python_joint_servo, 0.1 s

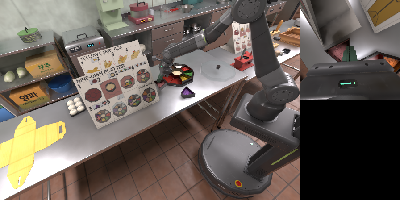R joints -19 45 75 15 40 -35, 663 178 77, 28 27 -92, 69 -72 0, 2. Torso joints 421. Base. Camera 208 771 670, 47 -50 -72, -78 -63 -7
arm.servo_j([-0.329, 0.784, 1.308, 0.254, 0.698, -0.605])
arm.gripper.move(0.002)
torso.move(0.421)
base.move(0.000, 0.000, 0.000)

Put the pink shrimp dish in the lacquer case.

arm.servo_j([-0.271, 0.738, 1.276, 0.327, 0.829, -0.837])
arm.gripper.move(0.000)
